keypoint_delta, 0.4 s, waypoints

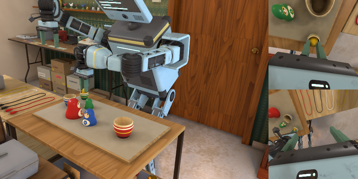R -455 243 1308, 0 100 0, -80 0 61, 110. L -264 478 1247, 0 100 0, -79 0 61, 22. Base. Camera 551, 1 35 94, 100 -3 0

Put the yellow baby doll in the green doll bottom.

R500500500 L500503500487499509513499491 B500500500
